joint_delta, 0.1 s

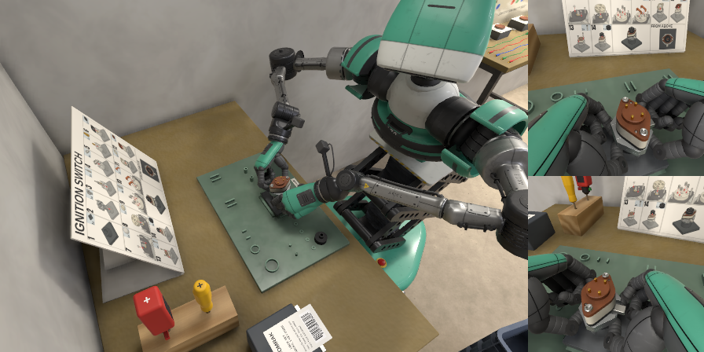R joints 84 58 -72 124 57 -52 86, 530 -42 46, -3 62 -79, 100 -2 -6, 1, tips 18 35 106, 18 59 107, 6 44 74, -10 40 66, -21 39 59. L joints 127 46 -118 121 56 -34 110, 530 -8 47, -6 -62 -79, -100 2 6, 1, tips 17 -36 106, 18 -59 108, 6 -44 74, -10 -40 66, -21 -39 59. Torso joints 129. Base. Camera 853 442 745, -33 -58 -74, -87 49 0

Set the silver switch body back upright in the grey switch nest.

R497510502503505505493499t500500499i500500500m500500500r500500500l501500500 L500509496502501503493499t501500500i500501500m500500500r500500499l500500500 B500500500
